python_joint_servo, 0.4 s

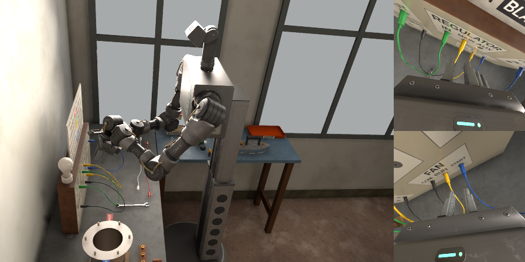R joints 11 6 -33 97 -2 -73 50, 529 -86 141, 51 13 -85, -17 -96 -24, 22. L joints 27 -4 -35 96 -14 -103 59, 553 29 254, 39 4 -92, 17 -98 3, 22. Torso joints 941. Base. Camera 401 1463 1317, -20 -83 -52, -98 16 12
right.servo_j([0.192, 0.109, -0.580, 1.693, -0.027, -1.278, 0.878])
right.gripper.move(0.022)
left.servo_j([0.472, -0.077, -0.615, 1.667, -0.238, -1.799, 1.027])
left.gripper.move(0.022)
torso.move(0.941)
base.move(0.000, 0.000, 0.000)

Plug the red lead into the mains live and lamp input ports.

right.servo_j([0.452, 0.511, -1.326, 1.985, 0.418, -1.596, 1.500])
left.servo_j([0.444, -0.011, -0.818, 1.756, -0.160, -1.909, 1.476])
